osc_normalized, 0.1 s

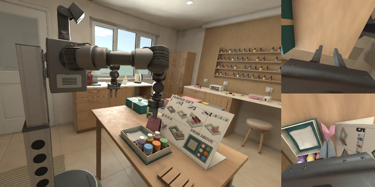R 524 -359 128, 1 0 -100, 100 -2 1, 3. L 448 140 152, 0 0 -100, -100 2 0, 36. Base. Camera -50 -936 466, 59 78 -22, 80 -59 8

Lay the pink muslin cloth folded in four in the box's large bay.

[-0.015, -0.001, -0.004, 0.000, 0.000, 0.000, 1.00, 0.000, 0.000, 0.000, 0.000, 0.000, 0.000, 0.35, 0.000, 0.000, 0.000]
